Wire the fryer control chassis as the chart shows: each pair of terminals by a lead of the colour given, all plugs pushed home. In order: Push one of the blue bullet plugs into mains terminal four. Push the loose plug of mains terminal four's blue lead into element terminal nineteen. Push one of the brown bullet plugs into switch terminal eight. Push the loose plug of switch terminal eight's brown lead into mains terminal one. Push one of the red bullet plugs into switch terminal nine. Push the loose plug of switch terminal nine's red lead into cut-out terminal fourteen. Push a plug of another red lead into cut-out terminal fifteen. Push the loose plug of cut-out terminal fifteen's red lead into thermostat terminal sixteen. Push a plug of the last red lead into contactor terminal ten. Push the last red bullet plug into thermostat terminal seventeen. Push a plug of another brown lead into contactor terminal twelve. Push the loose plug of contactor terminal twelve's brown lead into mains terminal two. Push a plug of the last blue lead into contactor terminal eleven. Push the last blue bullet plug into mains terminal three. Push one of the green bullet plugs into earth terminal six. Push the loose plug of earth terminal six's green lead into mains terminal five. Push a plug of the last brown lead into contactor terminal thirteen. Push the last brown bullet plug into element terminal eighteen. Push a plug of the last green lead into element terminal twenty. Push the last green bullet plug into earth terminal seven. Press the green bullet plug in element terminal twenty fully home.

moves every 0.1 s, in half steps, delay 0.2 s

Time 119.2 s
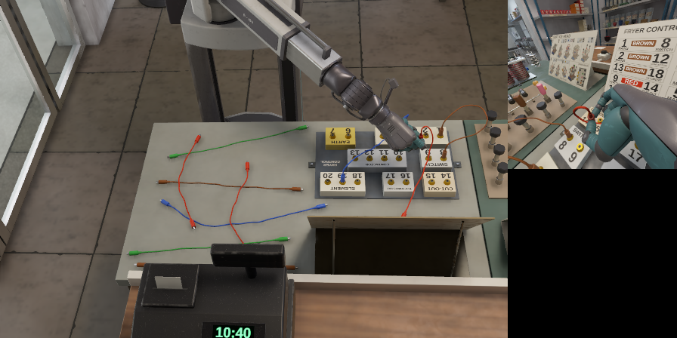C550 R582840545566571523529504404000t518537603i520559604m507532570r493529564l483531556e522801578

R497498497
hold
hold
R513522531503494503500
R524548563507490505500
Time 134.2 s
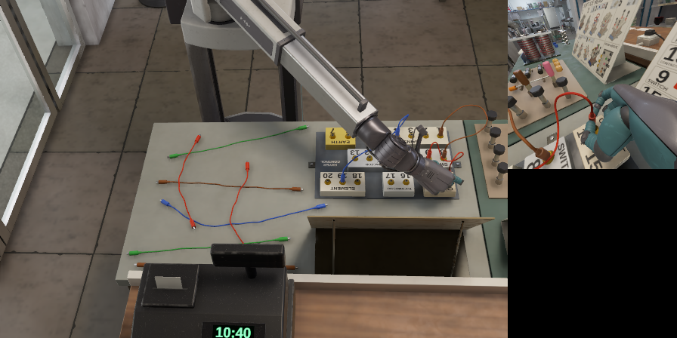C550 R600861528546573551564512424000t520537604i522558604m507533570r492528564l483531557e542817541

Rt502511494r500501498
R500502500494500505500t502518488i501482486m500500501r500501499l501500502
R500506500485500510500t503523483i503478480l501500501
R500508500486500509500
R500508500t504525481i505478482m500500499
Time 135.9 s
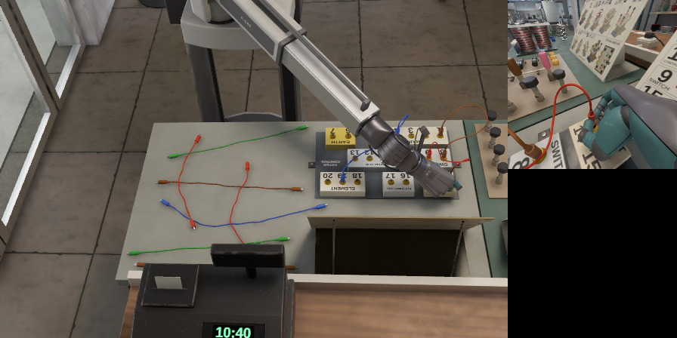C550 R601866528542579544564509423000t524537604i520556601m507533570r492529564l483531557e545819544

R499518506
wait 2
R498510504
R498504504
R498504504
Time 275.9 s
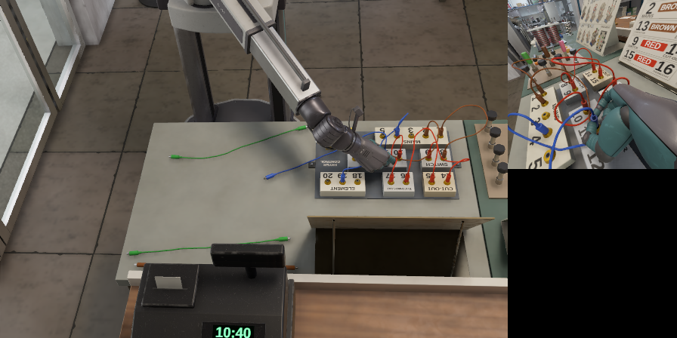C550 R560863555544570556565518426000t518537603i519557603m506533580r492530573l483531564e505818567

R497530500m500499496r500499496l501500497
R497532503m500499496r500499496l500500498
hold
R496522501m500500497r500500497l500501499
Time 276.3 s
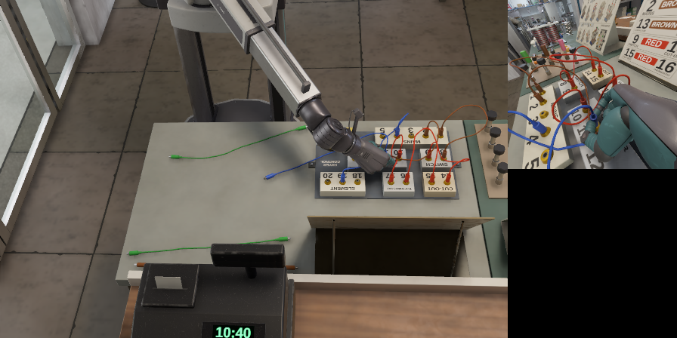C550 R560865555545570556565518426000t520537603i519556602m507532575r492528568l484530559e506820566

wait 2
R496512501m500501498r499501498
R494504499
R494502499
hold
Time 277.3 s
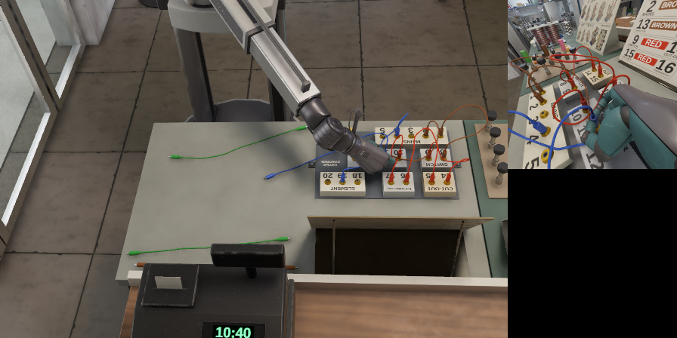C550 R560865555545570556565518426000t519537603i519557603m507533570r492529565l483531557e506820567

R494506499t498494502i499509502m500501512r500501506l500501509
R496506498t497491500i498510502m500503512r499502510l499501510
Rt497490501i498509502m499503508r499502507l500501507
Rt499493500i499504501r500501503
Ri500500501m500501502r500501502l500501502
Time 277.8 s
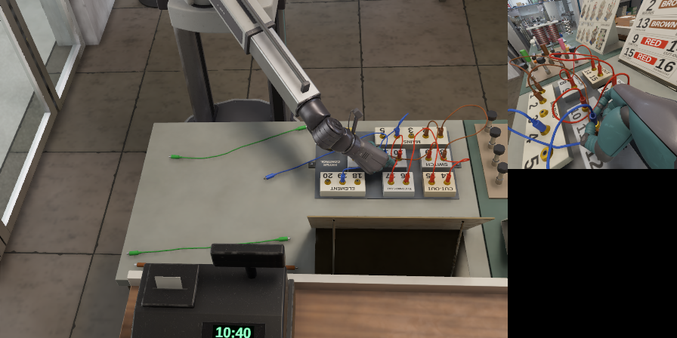C550 R560865555544570556565518426000t519534604i519562604m507533580r492530572l482531564e505820567

Ri500499500r500500501l500500502
Rt499498500i500501500
R491488492499502498500t499497500i500502500
R480472483497504497500
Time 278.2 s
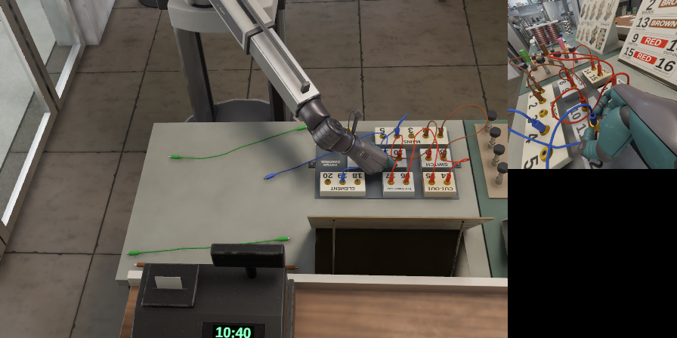C550 R560865555544570556565518426012t518525604i518567605m506536586r491531578l482532570e505820567

R474450478495504497500t500499500
R471428477492504494500t500501500
R476408481487504500500
R485398489479500512500t499502499
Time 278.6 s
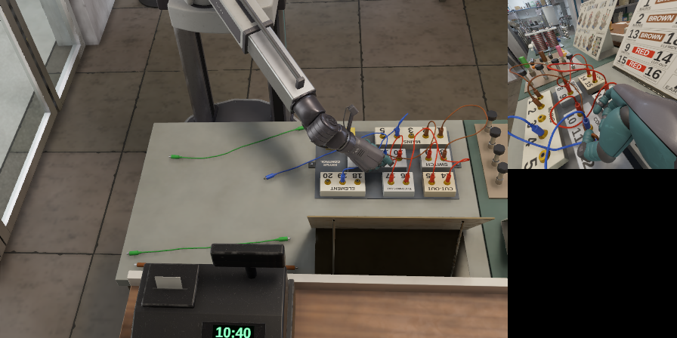C550 R556857551547571552563514424015t517523605i518569605m507536587r491531579l482532571e502815566

R486402496474500519500
R477410501474502522500t500501500
R456436500478506526500
R435472500480508529500
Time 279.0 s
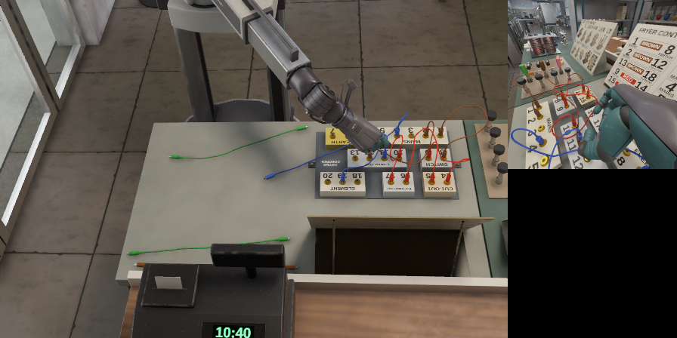C550 R553839549542581541561508421013t517525604i518569605m507536587r491531579l482532571e500795570

R425498500481510531500
R423508501484512531500
R426510502484512531500
R426512502483512532500
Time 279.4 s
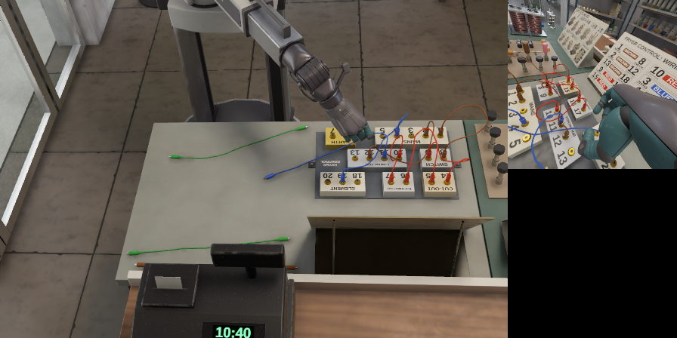C550 R537831548523595523553508416013t517525604i518569605m507536587r491531579l482532571e496782579

R429512502483512532500
R429512502483512532500
R429512502483510532500
R430514501481510534500
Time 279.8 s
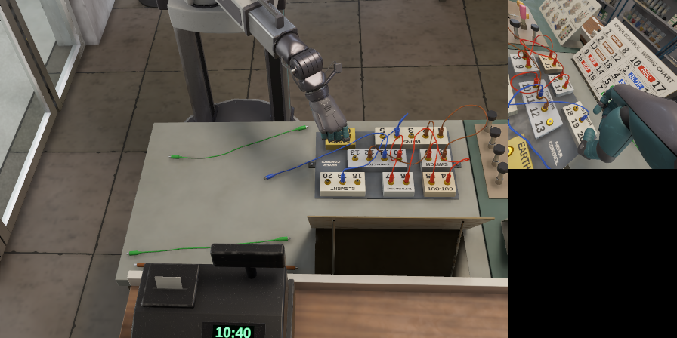C550 R521833548501600509543508410013t517525604i518569605m507536587r491531579l482532571e492780588

R429514502481510534500
R429514502481510534500
R428514500481510534500
R426516502481508534500
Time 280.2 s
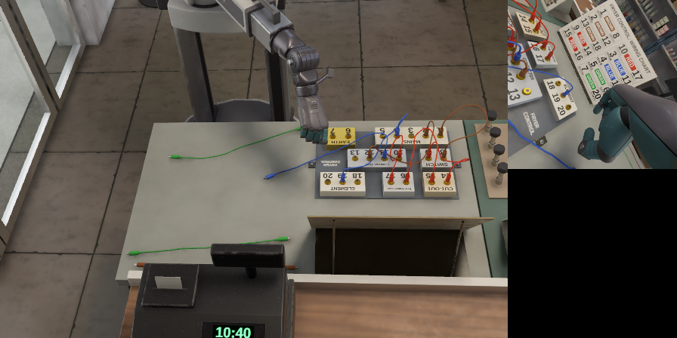C550 R507835548480598497536505407013t517525604i518569605m507536587r491531579l482532571e490782596

R423522501483508532500
R423530501483508532500
R426542502485504536500
R430556501488502539500
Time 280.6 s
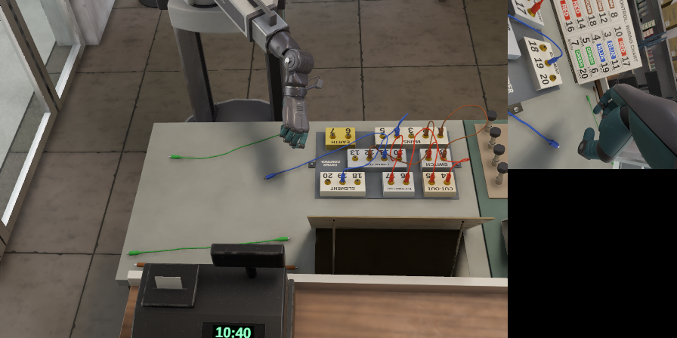C550 R490838548457589486529499404013t517525604i518569605m507536587r491531579l482532571e487789602

R446570501491500536500
R466580500494498531500
R482574500499496524500
R490558500501496514500
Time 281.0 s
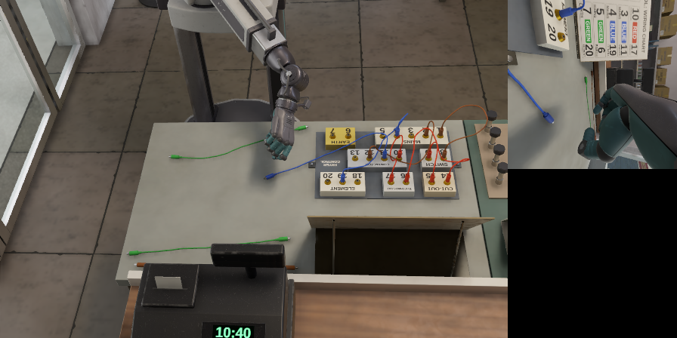C550 R474850549433571478528497404013t517525604i518569605m507536587r491531579l482532571e484803606

R494536499504498507500
hold
hold
R497502500i500499500
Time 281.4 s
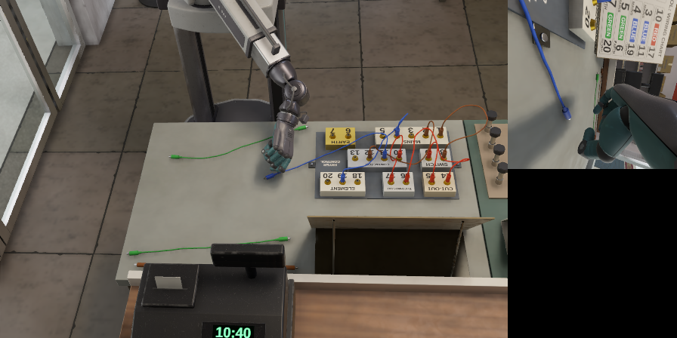C550 R472861549427564477531500405013t517525604i518569605m507536587r491531579l482532571e486816606

R497514497t501502500
R496526495500498500500t501505499i501495498m500500499r500500498l501500499
R495538497500496500500t500501500i500498500m499500500r500500499l500501500
R495544497499496498500t500501499i500498499
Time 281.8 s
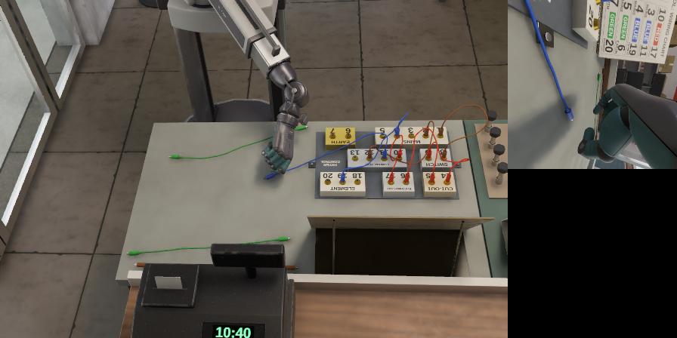C550 R472863548427564477531501405011t517526604i518568605m507536587r491531579l482532571e486817605

R497540497t501507498i501493497m500499497r500499497l501500498
R499532498t500501500i499501500m500500501r499500500l500500501
R499524498m500501501r500500501
R499516498i499504502m500501502r500500501
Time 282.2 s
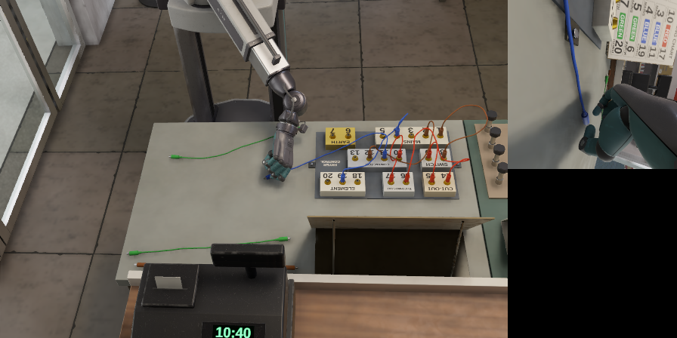C550 R471871548427564475533500405003t518531603i519563603m506535585r491531577l482532569e485825605

R499508498l501500501
hold
hold
R496504498t500503501i500497500
R496506498502498499500t500504501i500496500
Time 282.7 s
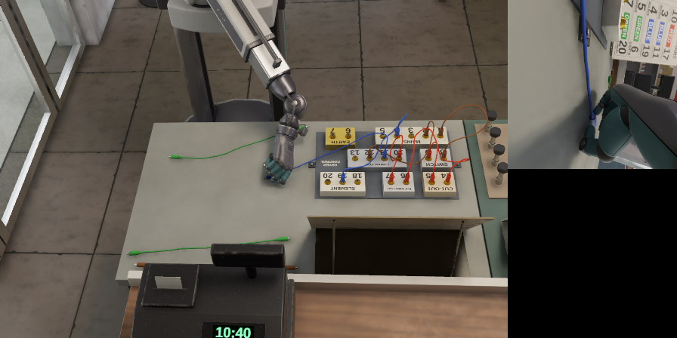C550 R471874548427564475533499405007t517529603i518566605m506536587r491531579l482532571e485828605

R496506498503500497500i501496500
R497506500503500497500t501503500i501495500
R497506500503500497500
R497508500503500497500t501502500i501495499
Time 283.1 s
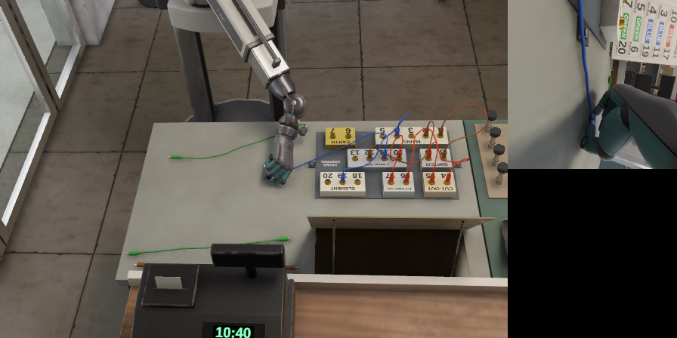C550 R472874548428565475533500406004t517532604i518565605m506536587r491531579l482532571e484828605

R497508500503500497500t500502500
Rt500502500i501495499
R496508501502500499500t500502500
Rt500502500
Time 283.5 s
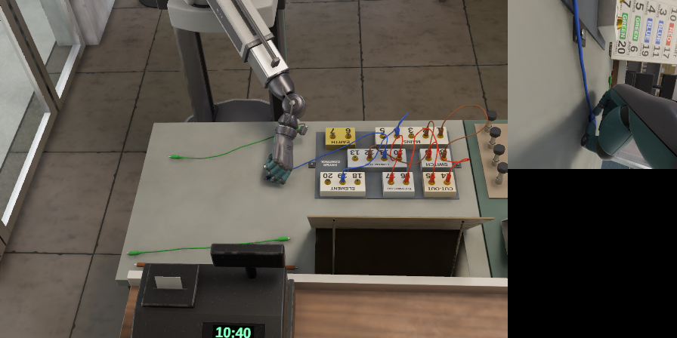C550 R472874548430567475533500406001t517535604i518565605m506536587r491531579l482532571e484827604

Ri501495499
Rt501502500
Rt500502500i500499500
hold
R497508500503500500500
R497508500503500497500i500499500
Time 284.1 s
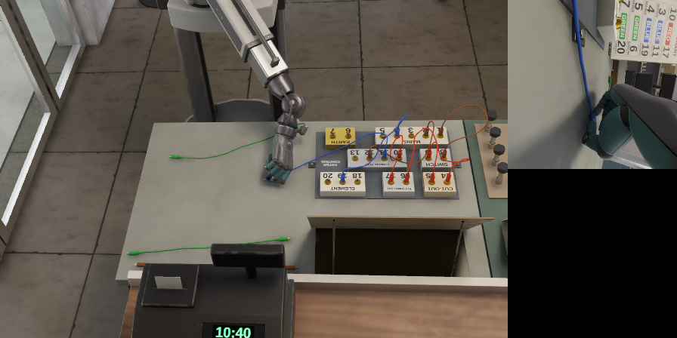C550 R472874548430567475533499406000t517538604i518565605m506536587r491531579l482532571e484827605

Rt500501500
hold
Ri500499500
hold
R500498500t501499500
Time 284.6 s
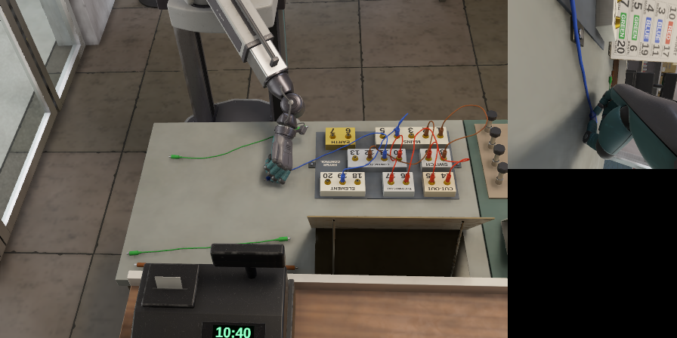C550 R472874548431568475533499406000t517539604i518565605m506536587r491531579l482532571e483826605

R504480502499498498500t501500498i501496498m500499499r500500498l500500499
R511452504496500493500t501505496i501492496m500498496r500499496l501499497
R518428506499502483500t501506496i502492496m500498496r500499496l502499496
R522414505500502474500t500496502i500501502m500501502r500500501l500501502
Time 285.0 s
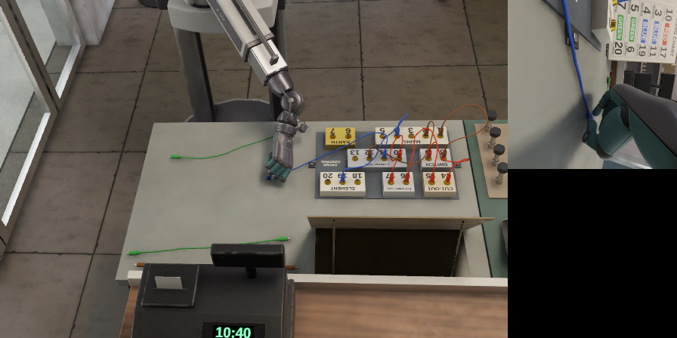C550 R473871548432569475533498406000t518539603i518563604m506536586r491531578l482532570e483825605

R525406505499502470500t499497503i499501502m500502503
R532408507502502467500t499498503i500498501l500501503
R547418510503500466500t500502501
R563430513505496465500t500503500i501496499
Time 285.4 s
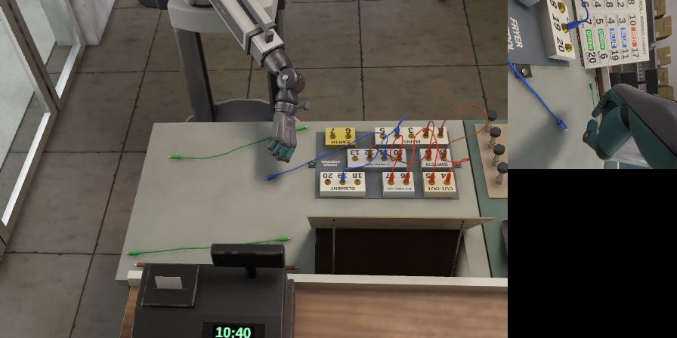C550 R478855550444579475531492405000t518539603i519560604m506536586r491531578l482532570e482807608

R574450517510492465500t500503500i500496499
R582468518513490466500
R588484518514488467500i500497500
R588494518519488469500
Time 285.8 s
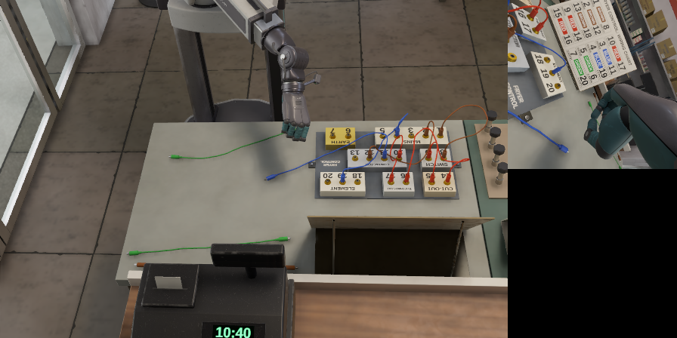C550 R495839554471593479531489406000t517542604i519555603m506536586r491531579l482532570e484791610

R588500518519488469500t500502499
R588502518519488469500t501499498i501498498r500500499
R588504518520488468500t501500498i501497498m500499497r500499496l501500497
R588504518521488469500m500498496l501499497
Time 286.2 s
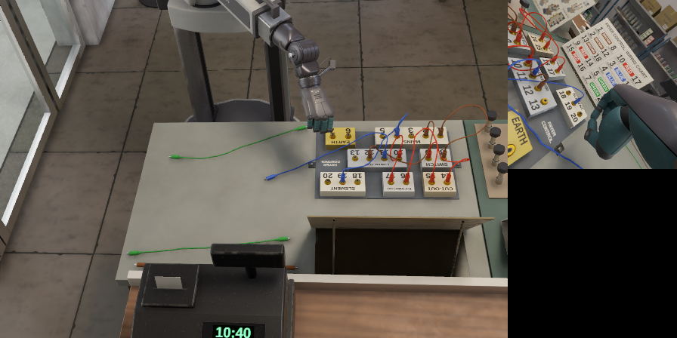C550 R513837558491599488536492407000t517542605i519554604m506536586r491531579l482532570e490787609

R588504518521488469500m500498496r500499496l501499496
R589504520521490469500t500502499m500498496r500499496l501500497
R592504520521490469500m500499496r500499496
R593504519521488469500l501500498
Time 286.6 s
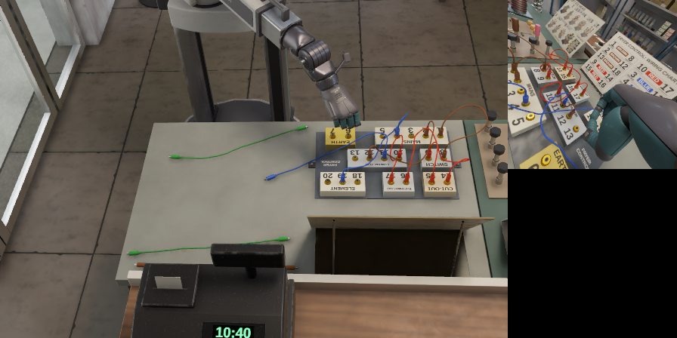C550 R534838563515599503543497410000t518541604i520552602m506535583r492530575l482531567e497787604

R595504520521488469500r500500497
R598506521520490471500m500500499
R598512521520490473500
R593526522521490475500
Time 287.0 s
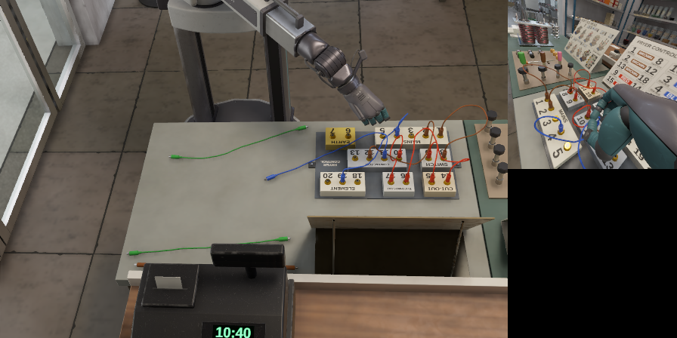C550 R559838569537590522551500414000t518541604i520552602m506534579r492530572l483531564e506790600

R582546518522492479500
R566564513521496485500
R539576507519498492500
R517576502516500497500
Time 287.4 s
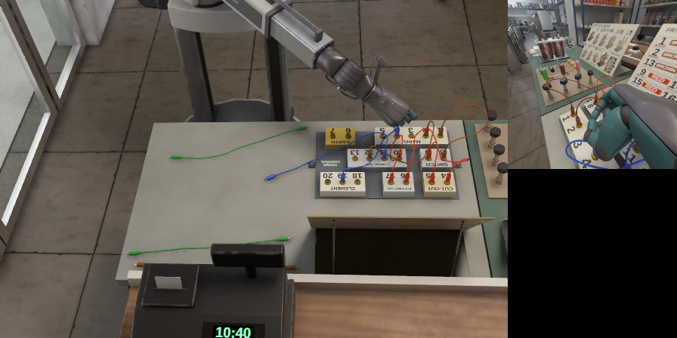C550 R577843574548580536556504418000t518541604i520552602m506534579r492530571l483531563e518799595

R506562501510500500500
R500542500504500502500t500505497i500496497
R497520500t501509494i501492494m500499498r500500497l501500499
R497506500501500502500t501511493i502491493m500499496r500499496l501500497
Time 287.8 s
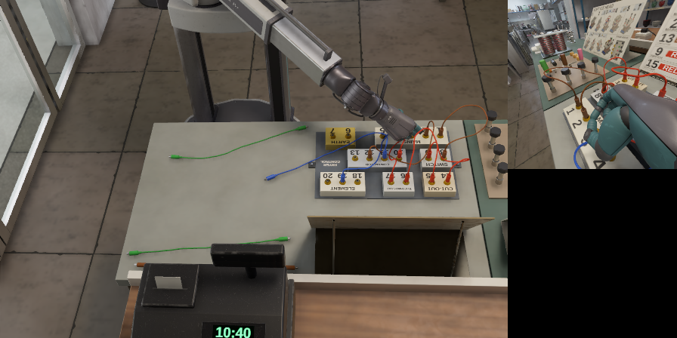C550 R583858575551573546557511419000t518541604i520552602m506534579r492530571l483531563e523813591

Rm500499496r500499496l501500497
Rm501499496r500499496l501500497
R497492497499500498500t501509495i501493495
R497472497497500497500t501501499i500501499m500501503r500501502l500500502
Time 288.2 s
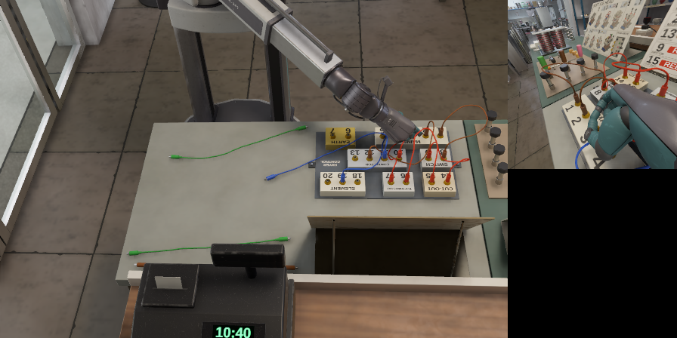C550 R583860575550573546557512419000t518542603i520551601m506533575r492529568l483531560e524815591

R499448498495500494500t499491502i498513503m499502509r500500503l500501509
R499424498494500492500t499485502i498518504m499504510r499502509l500501507
R496412498489500493500t499486501i497515503m500502505
R493402498483498498500m500501503r499502505l500500502
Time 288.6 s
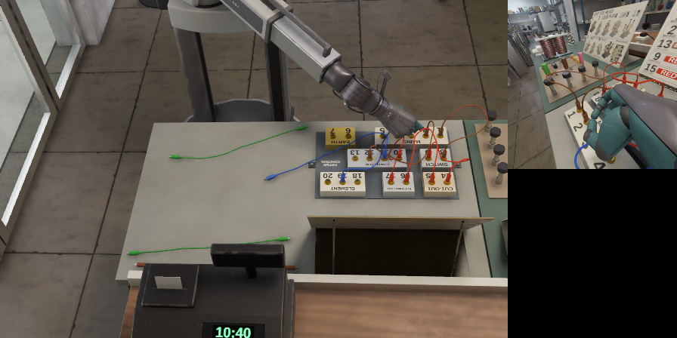C550 R583852575552573544557508419000t518538604i519559603m506534579r492529571l483531564e523810592

R478412495481498505500t500496500m500501503r500501503l500501502
R446440488480502514500t500498500l499501505
R418472480480506519500m500501502
R407494476481508524500m500500502
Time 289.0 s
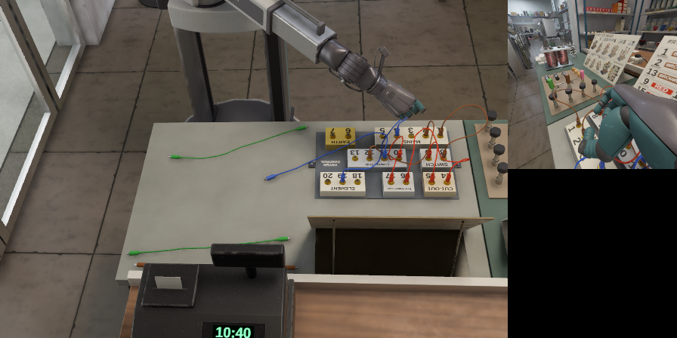C550 R580833574550579534558499418012t517526604i517570605m506536585r491531577l482532567e520794596

R404504475482508528500
R404510475483510530500
R406510477481510531500
R410510479481508531500
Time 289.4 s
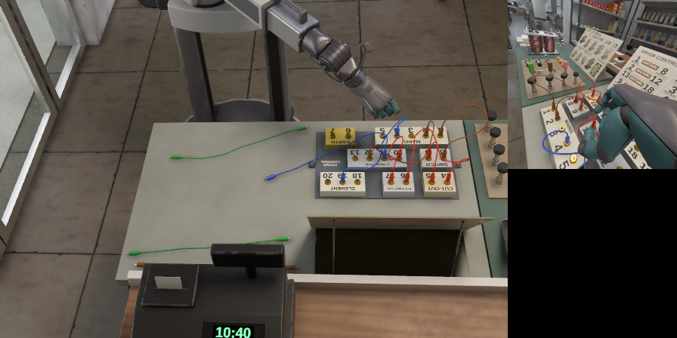C550 R562831569538590521554497416013t517525604i517570605m506536587r492531578l482532571e509786600

R412510479481510531500
R414510478483510532500
R417510478483510532500
R417510478483510532500
